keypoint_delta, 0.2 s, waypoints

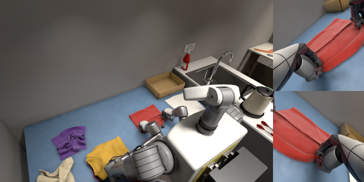R 297 1065 872, -2 100 2, -57 -3 82, 2, tips 18 47 130, 24 65 134, 6 65 134, -12 63 132. L 123 1064 747, -1 100 3, 43 3 -90, 1, tips 18 -48 130, 24 -65 135, 7 -65 134, -12 -63 131. Base. Camera 1081, 4 66 75, 100 -5 0

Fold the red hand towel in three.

R499503503498500502504500495t500513495i499488496m500496498r500498500 L499503502498500503502500495t500488495i499512496m500505498r500501500 B500500500
